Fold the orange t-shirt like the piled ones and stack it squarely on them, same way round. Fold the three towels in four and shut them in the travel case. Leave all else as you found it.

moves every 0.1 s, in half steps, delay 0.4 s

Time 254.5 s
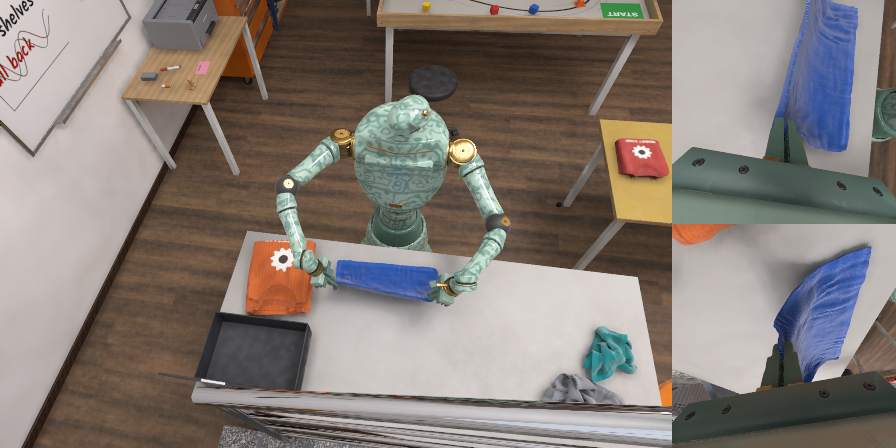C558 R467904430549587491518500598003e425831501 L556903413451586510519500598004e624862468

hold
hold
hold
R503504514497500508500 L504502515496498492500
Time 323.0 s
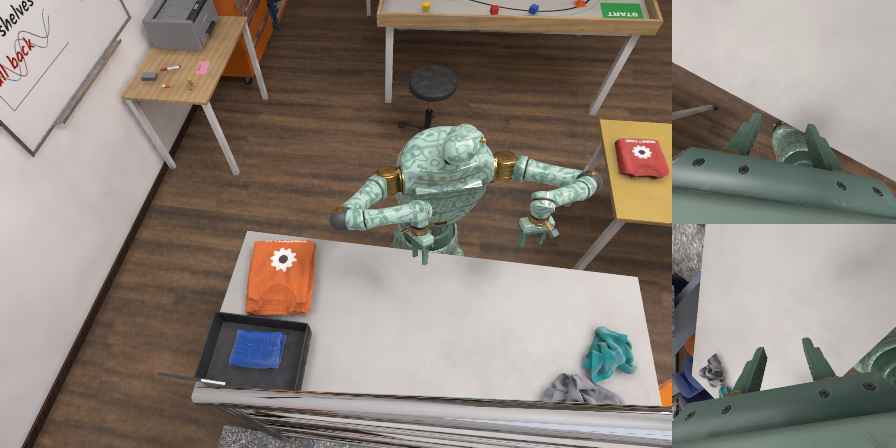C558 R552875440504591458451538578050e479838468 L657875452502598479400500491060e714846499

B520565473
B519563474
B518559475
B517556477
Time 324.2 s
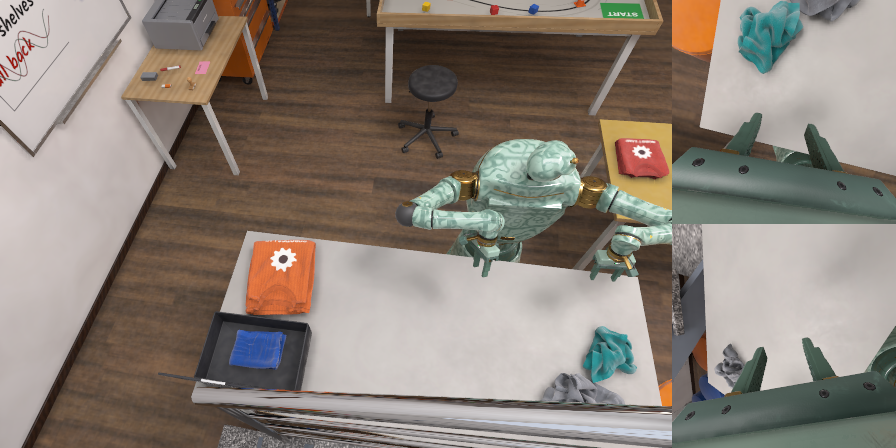C558 R605875426494591458470538587050e540838470 L710875414497598479401500514060e776846448

B504514494
B502508496
hold
hold
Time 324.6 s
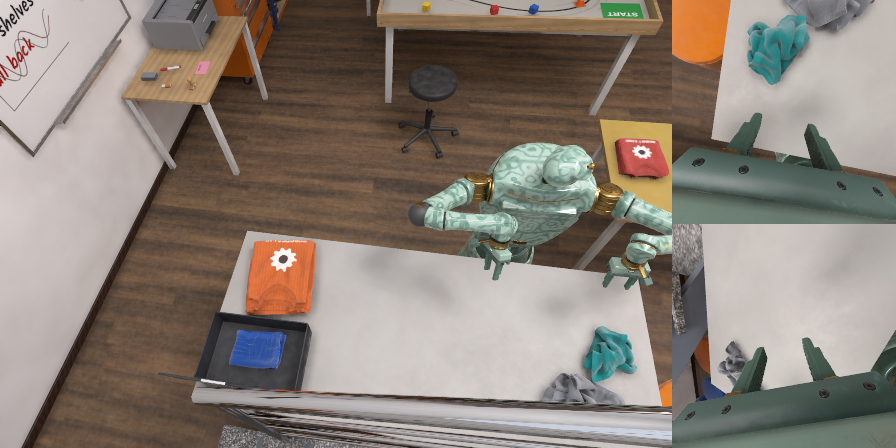C558 R614875423493591459473538589050e550838469 L718875407496598479402500518060e786846438

hold
hold
L502502497500500500540
L503516478
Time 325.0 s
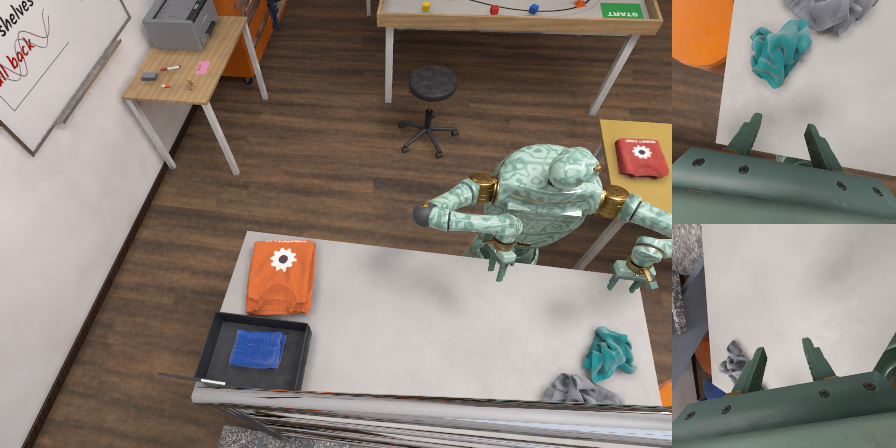C558 R616875422492591459474538589050e553838469 L720875405496598479402500519060e788846434

L503532456503500499500
L504542445
L503542442503500499500
L505542443
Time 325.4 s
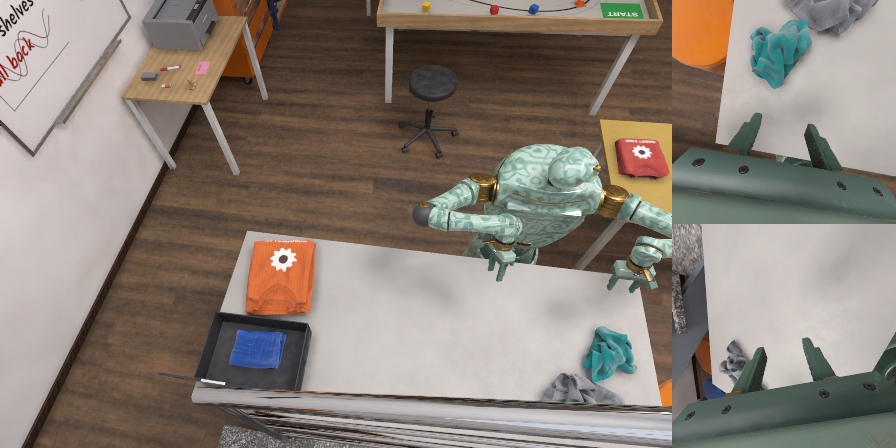C558 R616875422492591459474538589050e553838469 L720875405496598479402500519065e788846434

L505542443501500498500
L505542443501500498500
L503540442503500499500
L503540442
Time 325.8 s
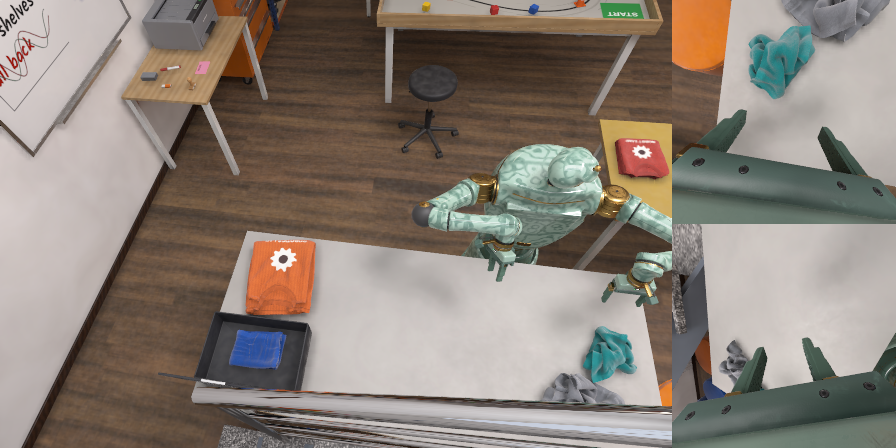C558 R616875422492591459474538589050e553838469 L720883394496598482402500519100e786852431

L505542443500500500500
L505542443501500498500
L503540442503500499500
L503540442
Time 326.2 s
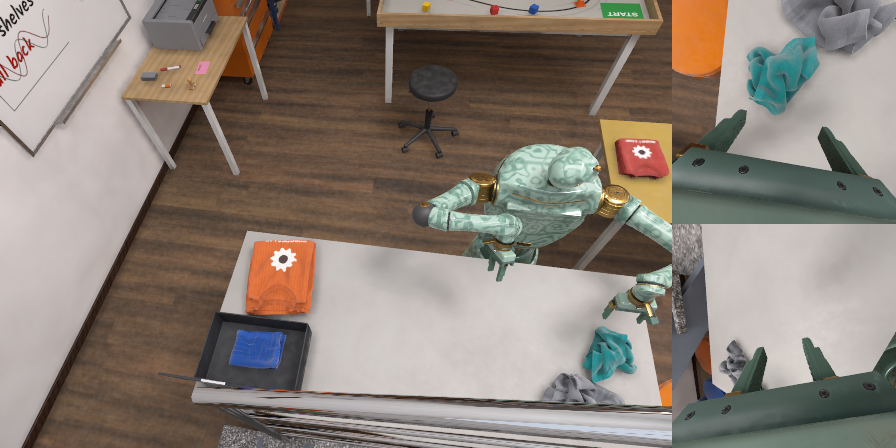C558 R616875422492591459474538589050e553838469 L721892382497599484402500519100e782858428

L504538447500500500500e470534484
L502524468e479522488
L501508488
hold
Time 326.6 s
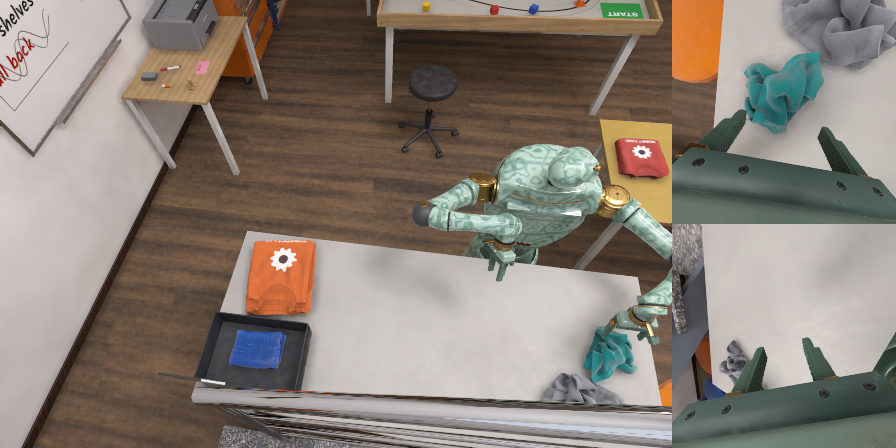C558 R616875422492591459474538589050e553838469 L721901369497599486402500519100e777863423

hold
hold
hold
L500498500
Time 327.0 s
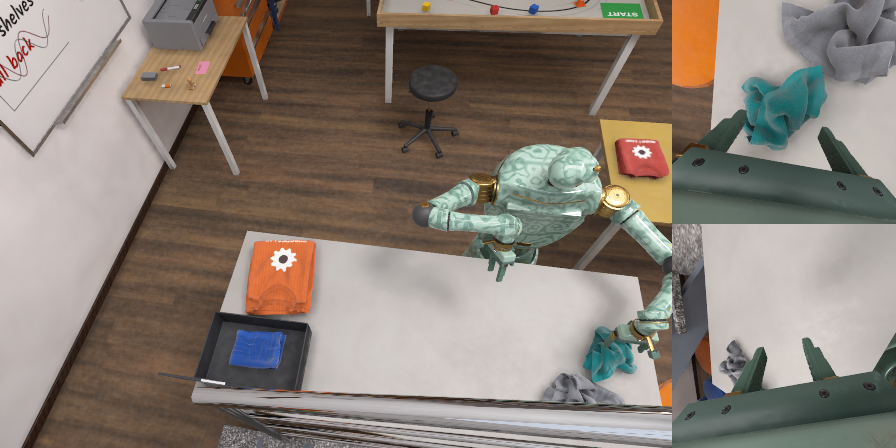C558 R616875422492591459474538589050e553838469 L722907362497599487402500519100e772867421

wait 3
L507502504500516500460
L514504512499532502460
L517508514498538503460
L518508512498538503474
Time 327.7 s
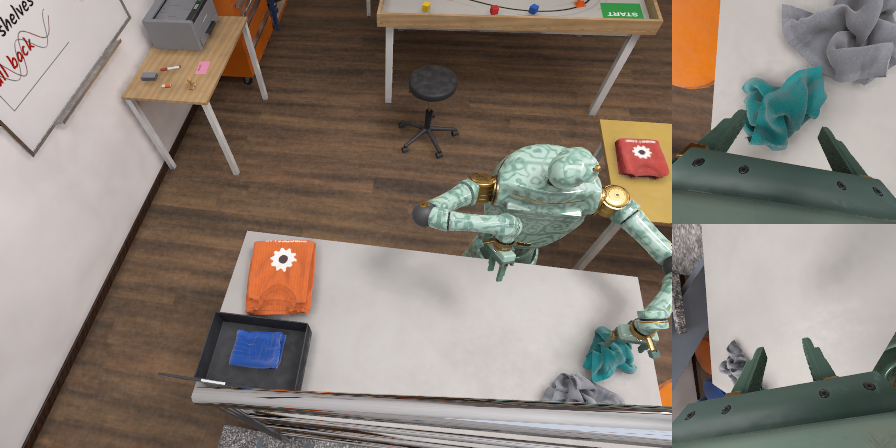C558 R616875422492591459474538589050e553838469 L722906362497599486402500519100e772867421

L518508512501538503500
L517506514501540503500
L517508514498540503500
L518508512498538503500
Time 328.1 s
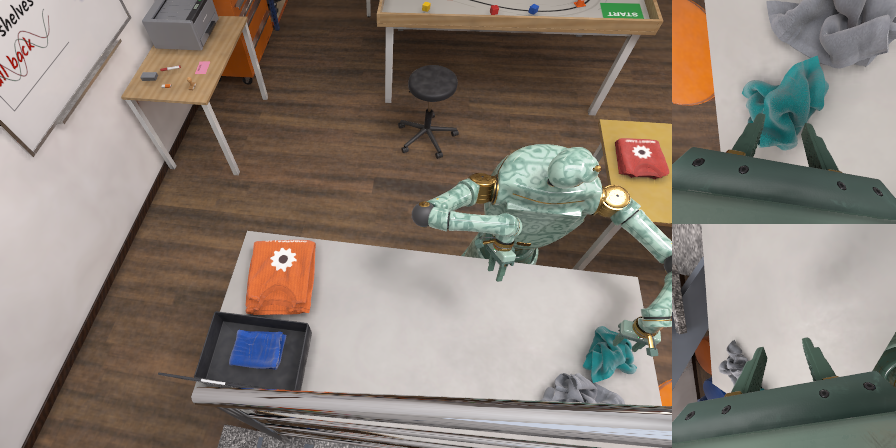C558 R616875422492591459474538589050e553838469 L724908363493599486408499540037e776869423

L518506512498538503500
L517508514499538502500
L517508514499538502500
L518508512498538503500
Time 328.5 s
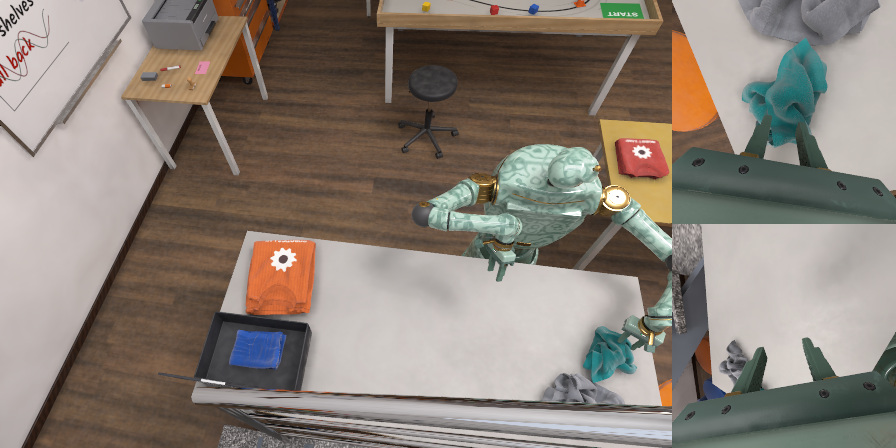C558 R616875422492591459474538589050e553838469 L728909366487598488423498564035e780872427

L518508512498538503500
L517506514499538502500
L515508513501540503500
L518508512498540503500
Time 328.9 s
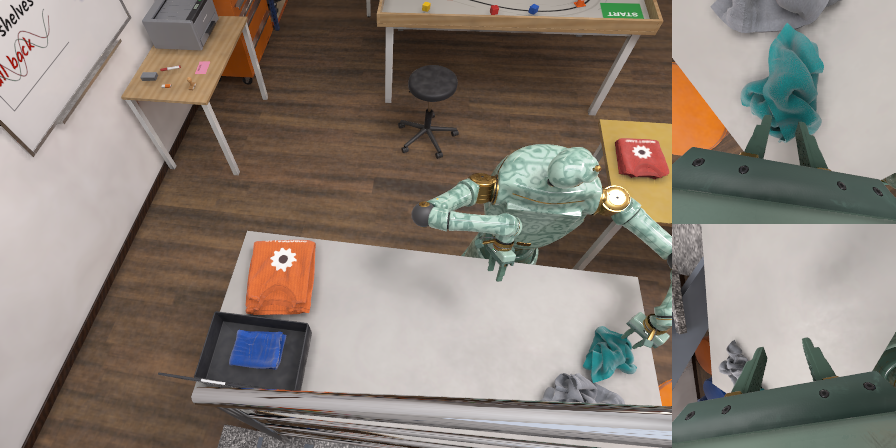C558 R616875422492591459474538589050e553838469 L732911368482598491444498583035e784874430

L518508512498538503500
L517506514499538502500
L515508513499538502500
L518508512499538502500
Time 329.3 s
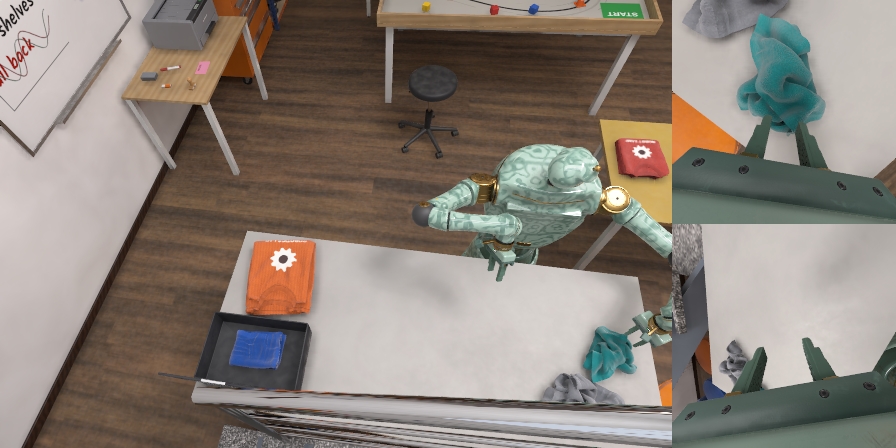C558 R616875422492591459474538589050e553838469 L735913371478597496470498595035e786876433

L518506512499538504500
L517506511498536503500
L511504509499524502500
hold
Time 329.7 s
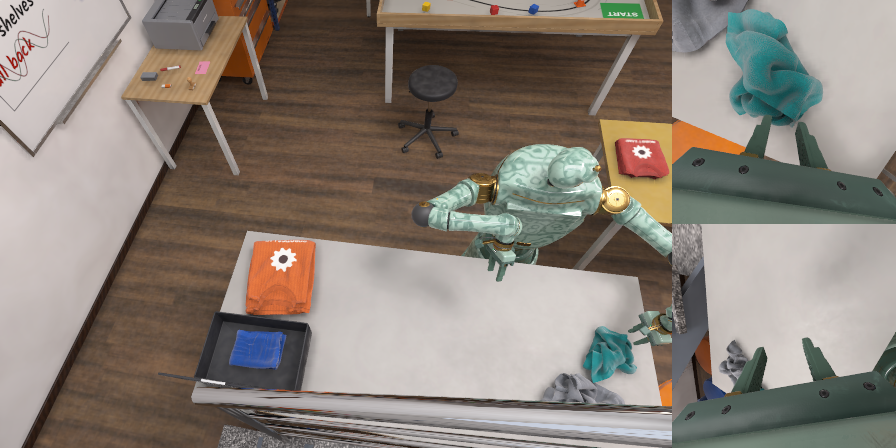C558 R616875422492591459474538589050e553838469 L739915373476597500498499600035e788877435

hold
hold
L502502501502498511490
L502504501505500525500
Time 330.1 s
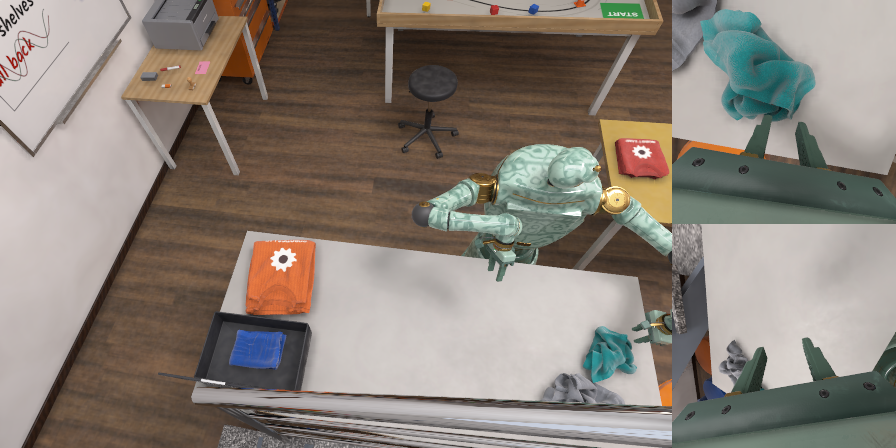C558 R616875422492591459474538589050e553838469 L742916375474597505519500598035e789878436

L503506502505500532500
L502504504505500532500
L504504505506500531500
L502504504506500531500
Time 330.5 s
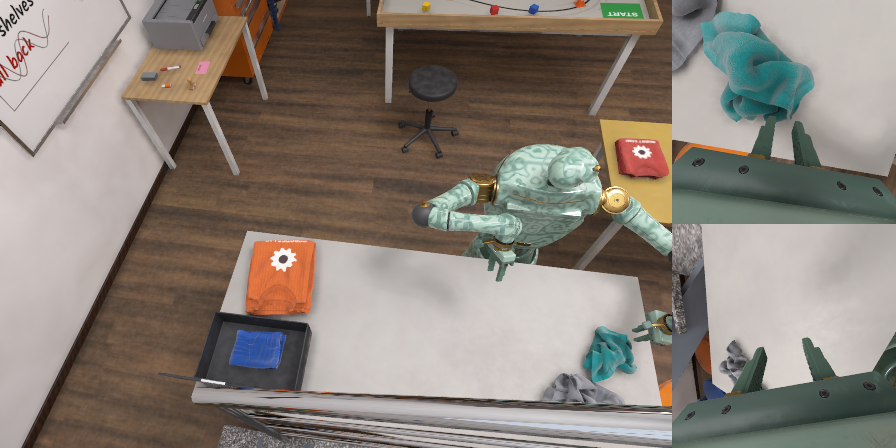C558 R616875422492591459474538589050e553838469 L742917375469595506519500598025e789878437

L503506502505500532500
L503506502505500532500
L504506505506500531500
L502504504506500531500
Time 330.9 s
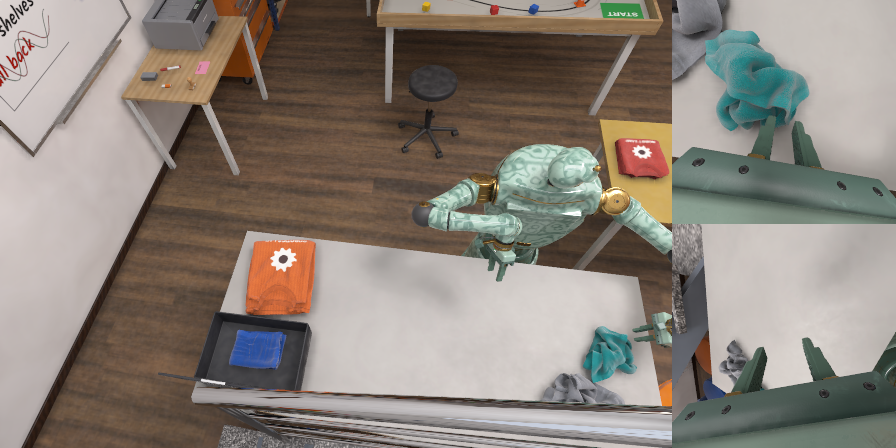C558 R616875422492591459474538589050e553838469 L743918376448585510519500598025e791881439

L502504504506500531500
L502504504504500529500
L501504503504500519500
hold
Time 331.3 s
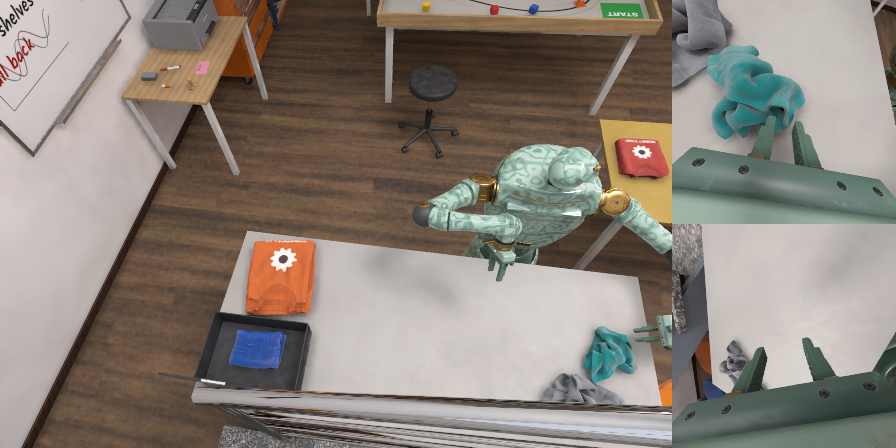C558 R616875422492591459474538589050e553838469 L744919376430570513519500598025e791884441

hold
hold
L483508503
L468518505
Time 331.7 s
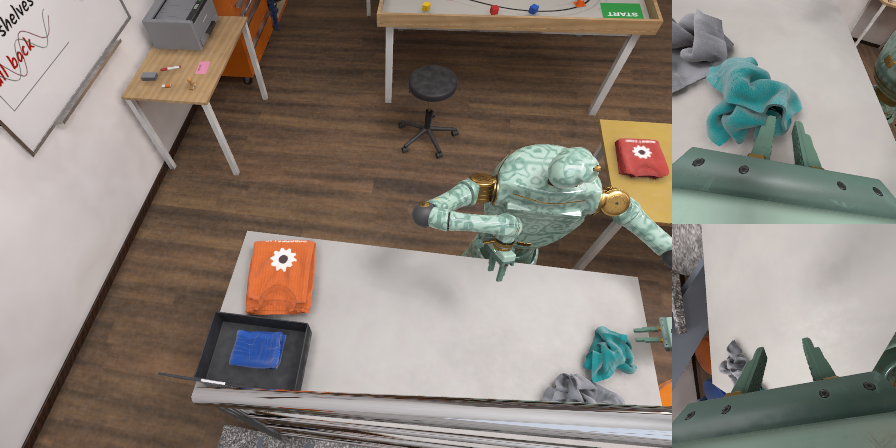C558 R616875422492591459474538589050e553838469 L744920376419557515519500598025e789887441

L465520505
L473514504
L478512504
L481512504500500500476
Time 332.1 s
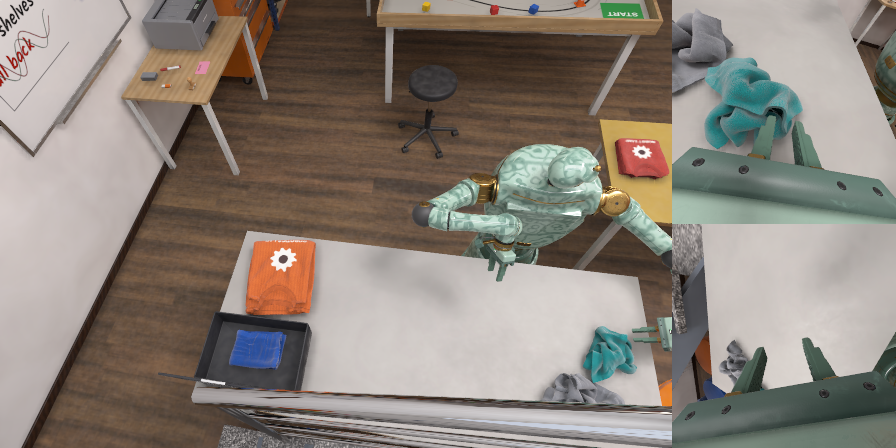C558 R616875422492591459474538589050e553838469 L742921377419557516519500598025e789887441

L486508503
L494502501
hold
hold
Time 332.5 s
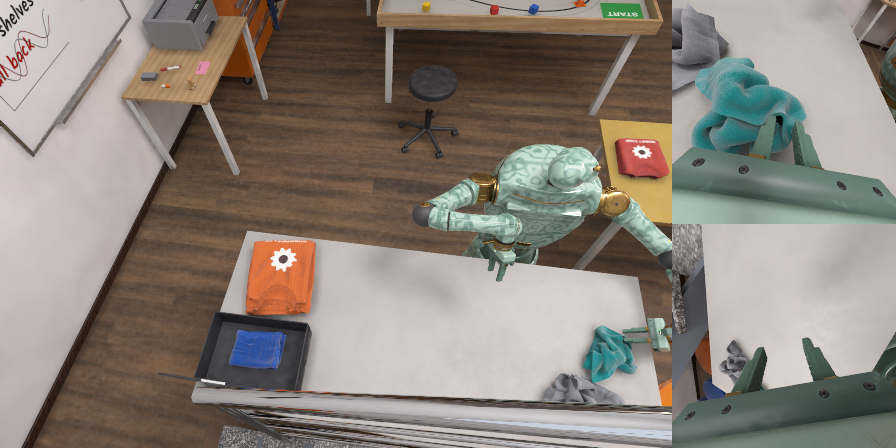C558 R616875422492591459474538589050e553838469 L736925378419557516519500598025e788890441

L500500500
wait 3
R501498498497490508494 L499478502499498497500
R503498492496480514500 L496458502499498494500
R504498491495474518500 L496450502499498494500
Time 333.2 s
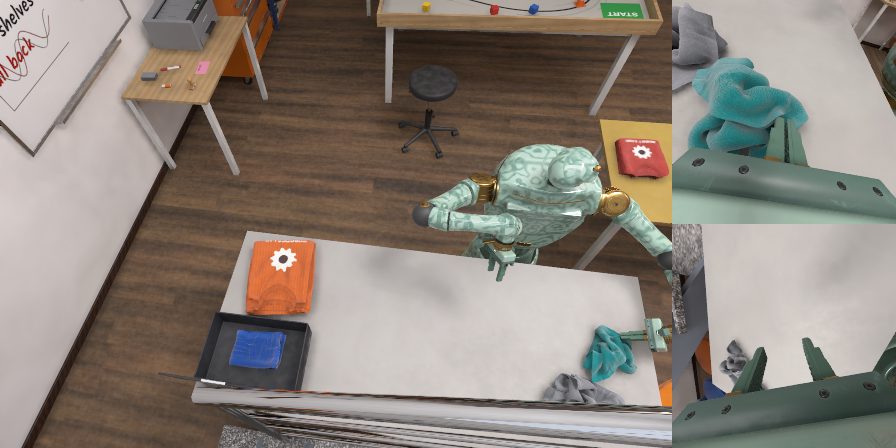C558 R616875422492591459474538589050e553838469 L735926378419557516519500598003e787891441

R503500492495474518500 L496450502499498494500
R503500492493474517500 L494450501499498494500
R504498493493476517500 L494450501499498494500
R504498493496476517500 L494450501499498494500
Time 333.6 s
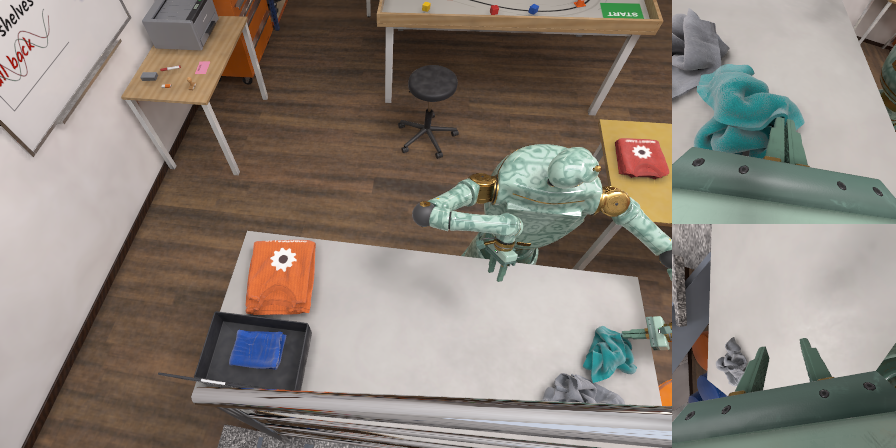C558 R616875421490589456464538585044e554837468 L734920378421559514518500598003e789889442

R504500491496474517500 L494450501499496494500
R504500491493474517500 L492452504501494496500
R503498492493476517500 L489452505499494497500
R503498492493476517500 L487452505499494497500
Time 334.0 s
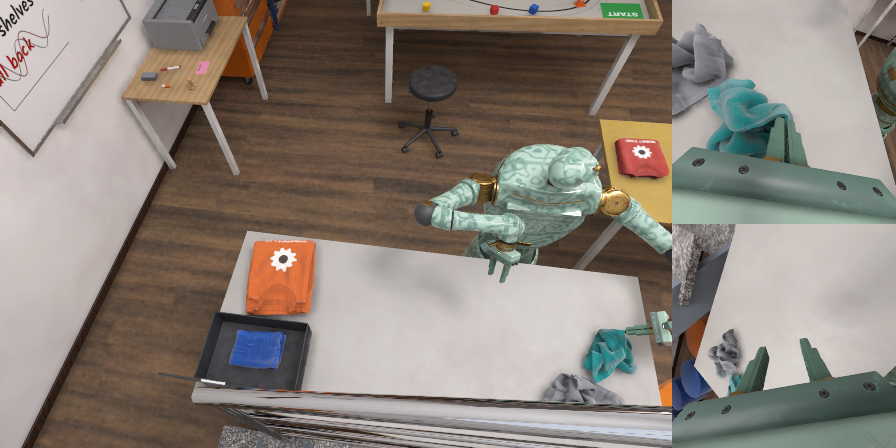C558 R617875419487586450444535575044e555835468 L733910378423563513516500599003e791885442

R503500492495476518500 L485452504499492497500
R503500492495474518500 L485452504499492497500
R503498492496474517500 L487452505499492497500
R504498491494476516500 L487452505501492498500
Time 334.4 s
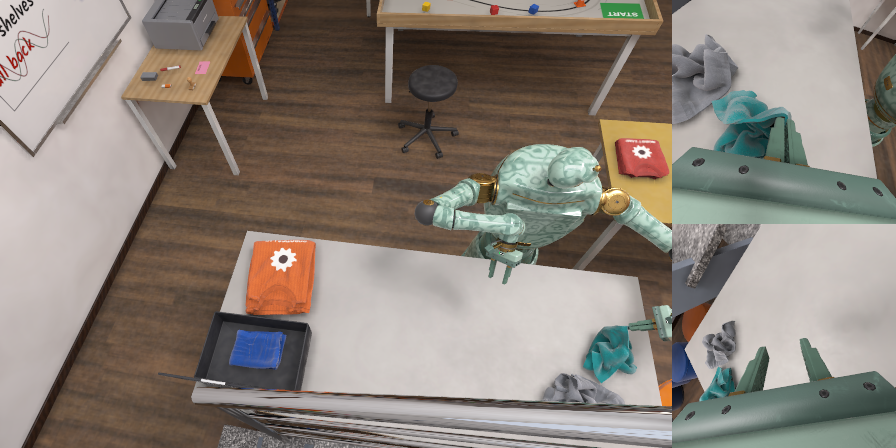C558 R618875417487582445427530562044e556834468 L731900379425565510513500599003e792880441

R504498491493476517500 L487452505501492498500
R503500492493474517500 L487452505499492497500
R503500492493474517500 L487452505499492497500
R503498492495476518500 L484450506498492499500
